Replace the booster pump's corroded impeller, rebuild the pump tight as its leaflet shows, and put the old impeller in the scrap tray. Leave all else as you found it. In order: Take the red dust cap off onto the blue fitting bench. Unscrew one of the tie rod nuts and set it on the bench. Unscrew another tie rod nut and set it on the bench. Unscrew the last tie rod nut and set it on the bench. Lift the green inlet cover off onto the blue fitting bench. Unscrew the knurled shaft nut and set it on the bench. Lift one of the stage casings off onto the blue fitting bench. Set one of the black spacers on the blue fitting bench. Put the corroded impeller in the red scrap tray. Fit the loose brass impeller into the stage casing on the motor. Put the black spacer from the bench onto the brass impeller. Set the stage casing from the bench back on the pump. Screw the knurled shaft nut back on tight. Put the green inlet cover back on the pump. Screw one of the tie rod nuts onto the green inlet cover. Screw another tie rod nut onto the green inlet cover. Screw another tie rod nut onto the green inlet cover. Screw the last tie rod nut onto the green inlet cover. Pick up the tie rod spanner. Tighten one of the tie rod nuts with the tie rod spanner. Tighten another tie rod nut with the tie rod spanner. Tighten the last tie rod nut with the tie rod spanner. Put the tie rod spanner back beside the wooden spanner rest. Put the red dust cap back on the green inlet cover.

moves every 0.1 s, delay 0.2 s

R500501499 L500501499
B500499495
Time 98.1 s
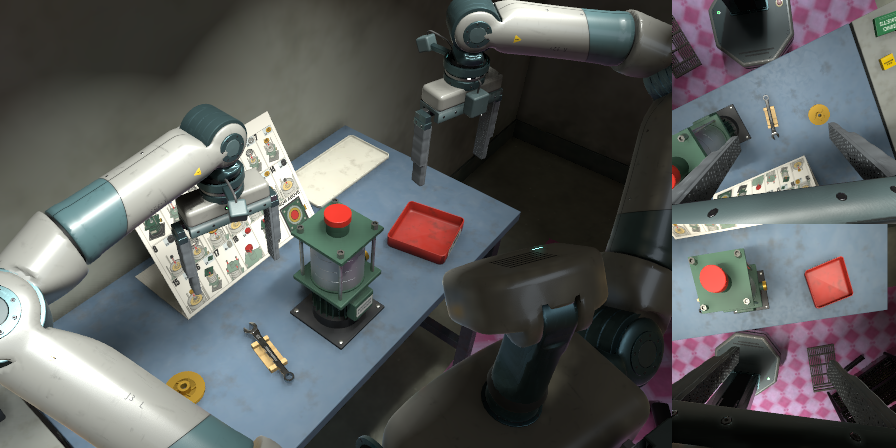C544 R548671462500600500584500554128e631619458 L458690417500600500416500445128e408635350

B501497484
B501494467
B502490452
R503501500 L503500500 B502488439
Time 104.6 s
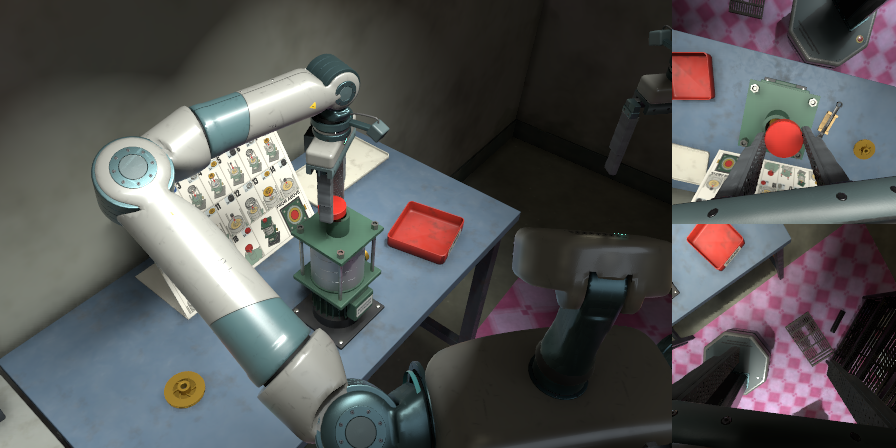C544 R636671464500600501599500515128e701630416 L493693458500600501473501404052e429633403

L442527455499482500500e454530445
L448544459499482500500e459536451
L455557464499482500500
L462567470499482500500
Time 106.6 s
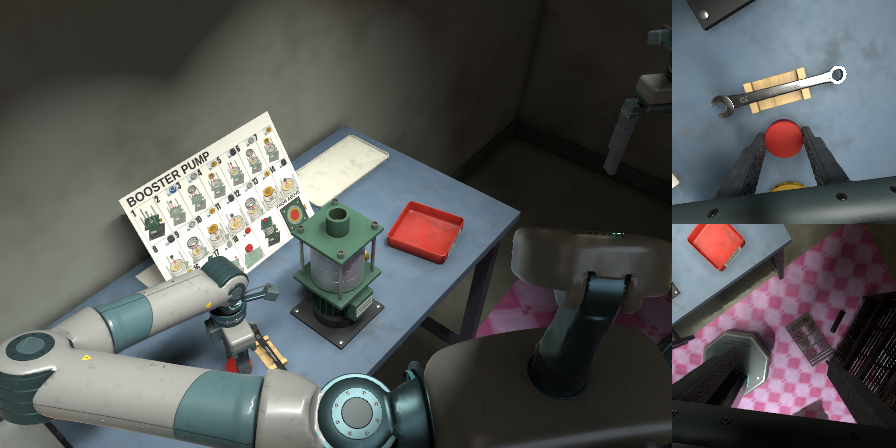C544 R635671464500600501599500515128e701630416 L449773425500600500550500414052e399681362

hold
hold
L500503499500500500516
hold
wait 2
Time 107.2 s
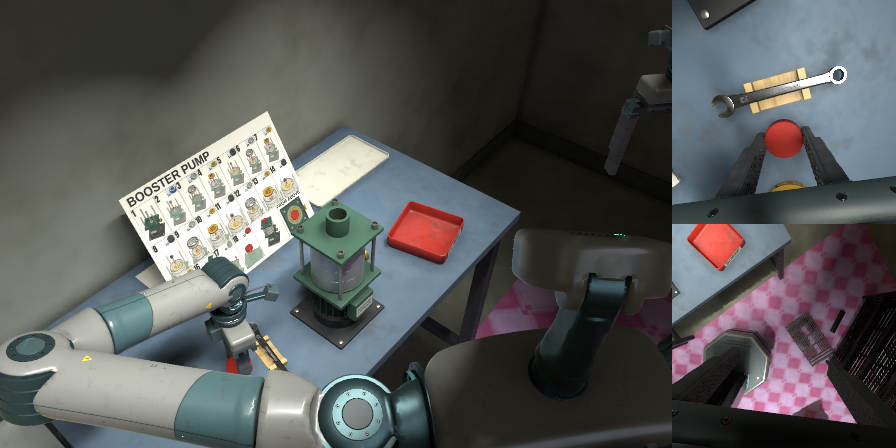C544 R635671464500600501599500515128e701630416 L449773425500600500551500414068e399681362

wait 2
L500490499501504500500
L500477500501509500500
L501457504501518500500
L503441510500527500500
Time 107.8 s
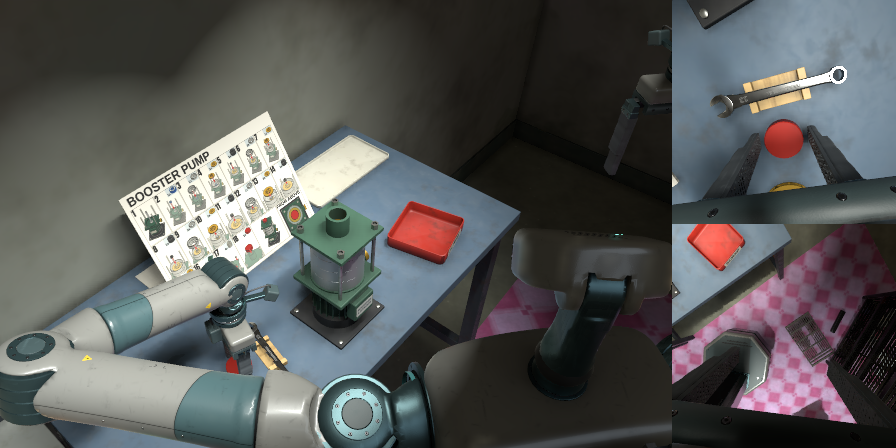C544 R635671464500600501599500515128e701630416 L449772425500600500549500413068e399681361

L504431517500534500500e503476509
L505425522500538500495
L506423525500539501500
L507422526500539501493
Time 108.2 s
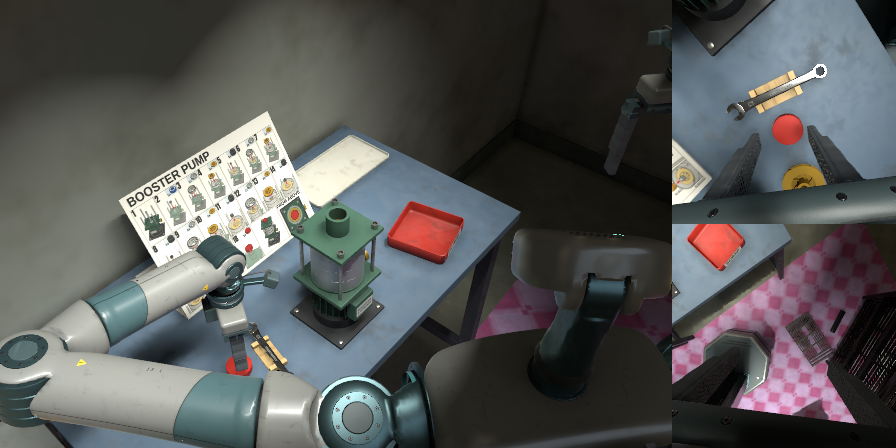C544 R635671464500600501599500515128e701630416 L450755428500600501525501403066e399676361

L507422527499539501500
L507421528499539500493e513462529
L508422529499540500500
L509423530500540500493
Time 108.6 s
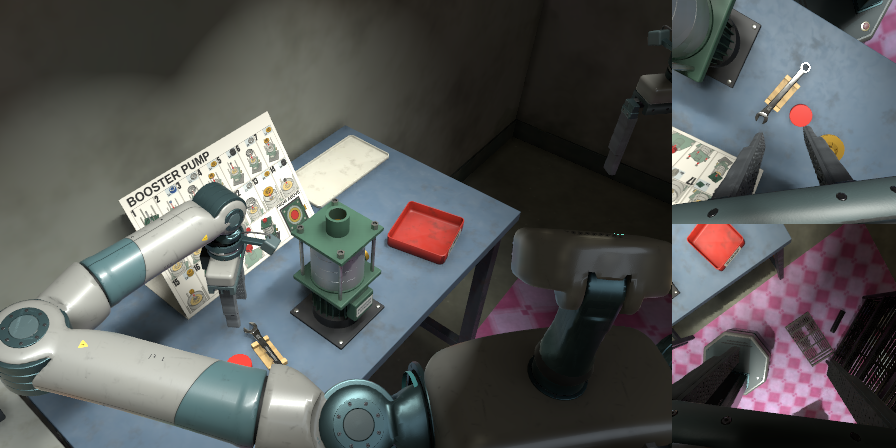C544 R635671464500600501599500515128e701630416 L451732437500600501484501401049e402666369

L514427534500540501500
L521433540500539501492e526460543
L531446548500539501500e532462552
L541461554500539500493e537467558
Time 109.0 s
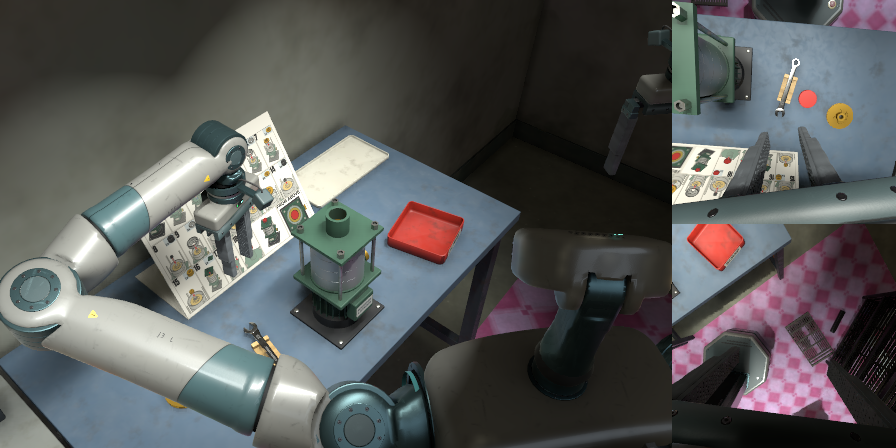C544 R635671464500600501599500515128e701630416 L454709446500600500446500416034e407655379

L550478556500539500500e541475563
L557489556501540500497e544482564
L564497551501540500500e546487562
L569500544501540500500e548491559
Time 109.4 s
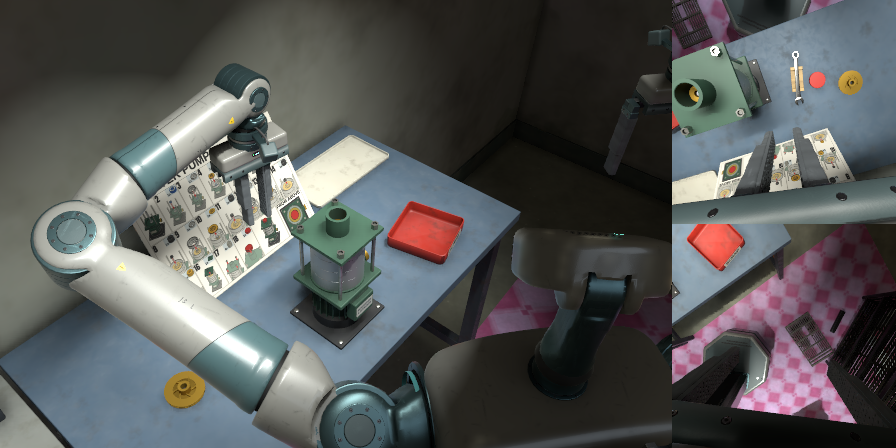C544 R635671464500600501599500515128e701630416 L468696465500600499414500449024e419646398

L572505536501539500500e548495555
L569511529501538500500e544500549
L554521520501536500500e532507537
L535529512501532500500
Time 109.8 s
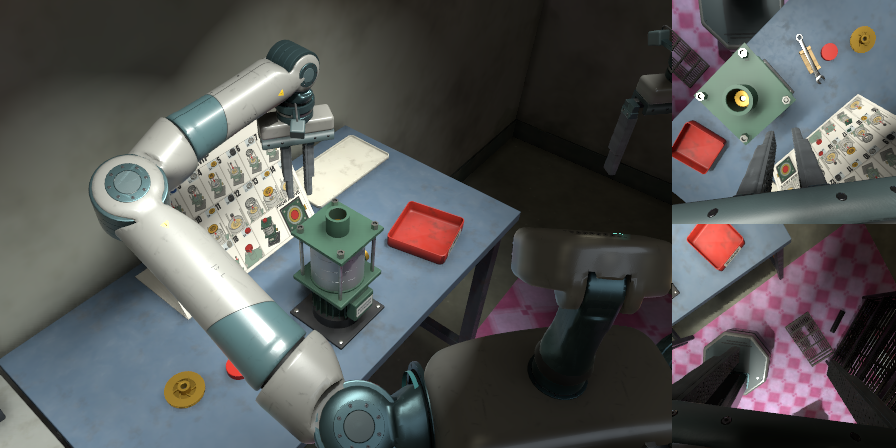C544 R635671464500600501599500515128e701630416 L489697477500600500401500488024e433643415

L517525505501523500500
L507516501
L502507500
hold
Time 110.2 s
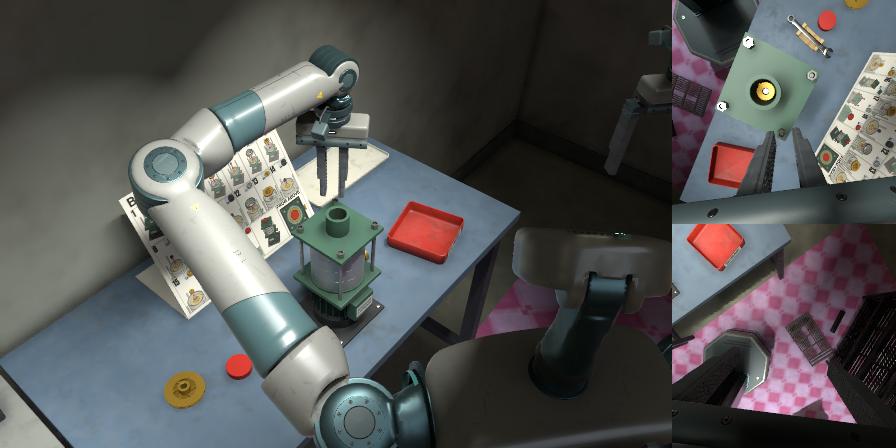C544 R635671464500600501599500515128e701630416 L497703481500600500401500515024e438647421

hold
hold
L500507499
L500513500
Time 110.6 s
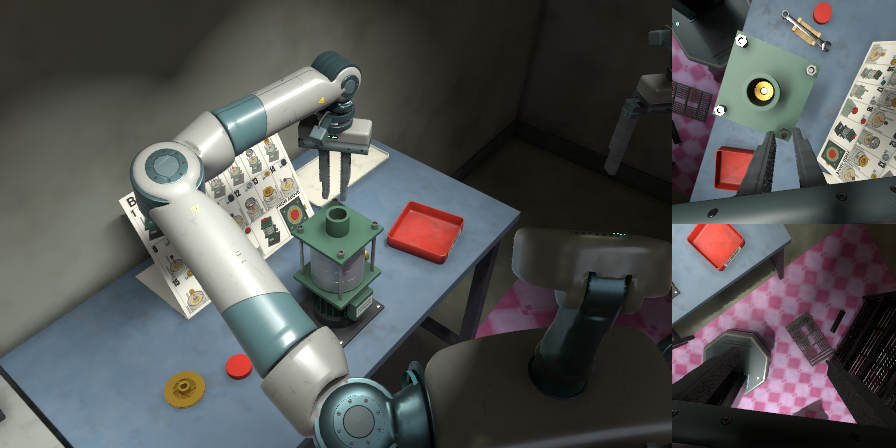C544 R635671464500600501599500515128e701630416 L498704481500600500402500518024e438647421

L500515500500501500500
L500514500
hold
L500506499500500500476
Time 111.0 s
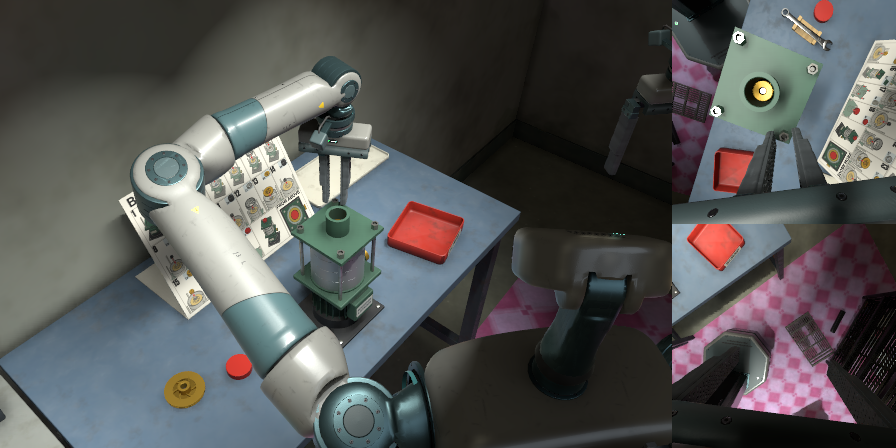C544 R635671464500600501599500515128e701630416 L498708481500600500402500518024e437649422

hold
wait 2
L500502499500496500500
L500502499500475500500
L500502499500451499500e502490497
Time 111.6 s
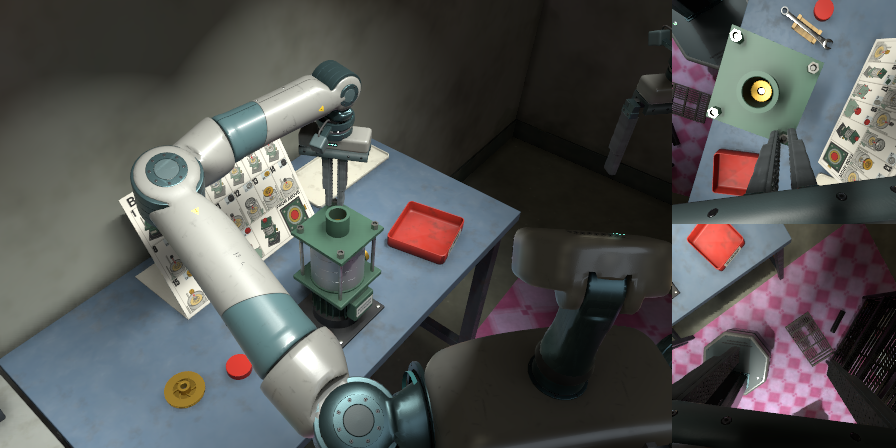C544 R635671464500600501599500515128e701630416 L498709481500600500402500518012e437650422

L500502499500431499500
L500502499500421499500
L500502499500417499500e504484495
L500502499500416500500
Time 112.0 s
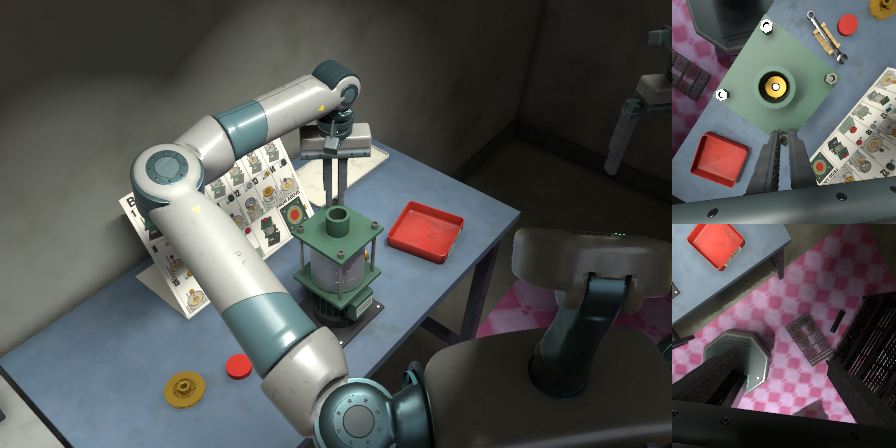C544 R635671464500600501599500515128e701630416 L498709481500600500404500472012e438647421

L500502499500415499500
L500502499500415499500e506482495
L500502499500415499500
L500502499500415499500
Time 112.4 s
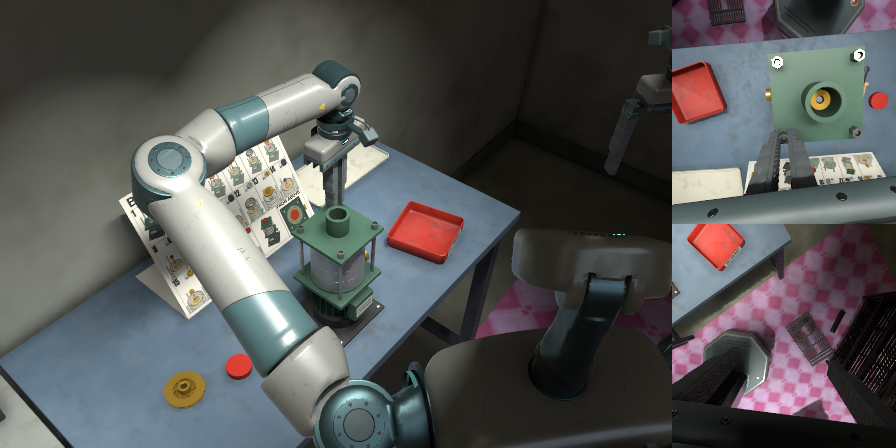C544 R635671464500600501599500515128e701630416 L498709481500600500459500409012e439642420

L500502499500415500500e509479494
L500502499500415500500
L500502499500415500500
L500502499500415500500e512477494
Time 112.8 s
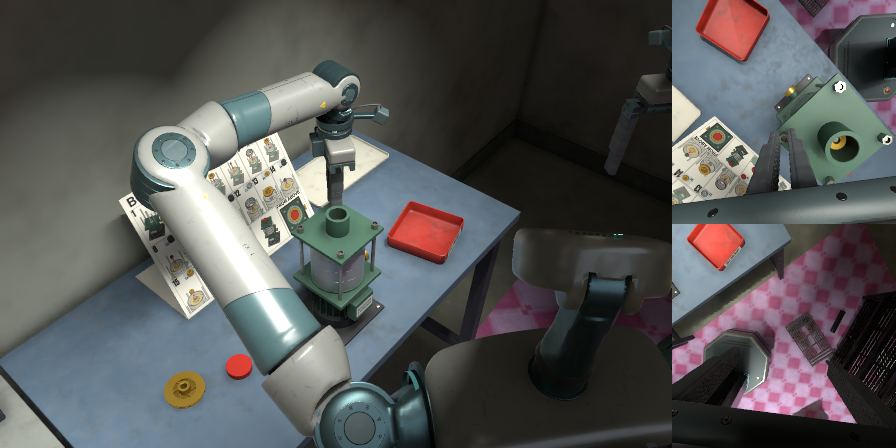C544 R635671464500600501599500515128e701630416 L498709481500600500545500411012e441636418

L500502499500415499500
L500502499500415500500e515474493
L500502500500415500500
L500502500500415500500
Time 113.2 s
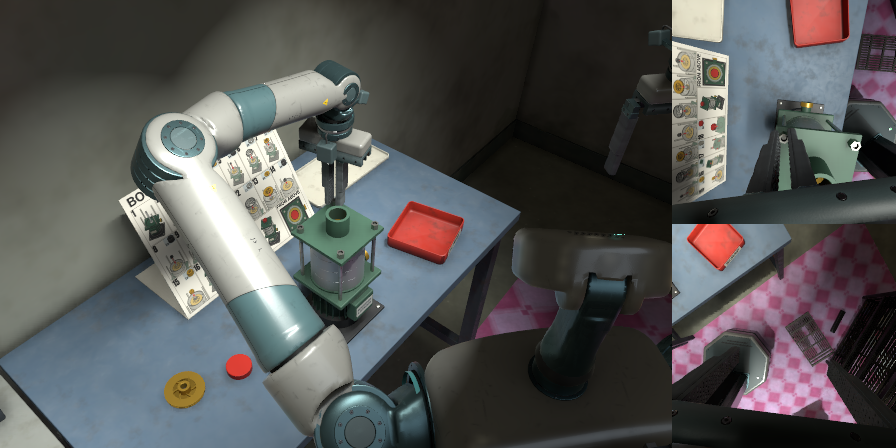C544 R635671464500600501599500515128e701630416 L498709481500600500597500478012e445629416

L500502500500415500500e520474493
L500502499500415500500
L500502499500415500500
L500502499500415500500e528471492
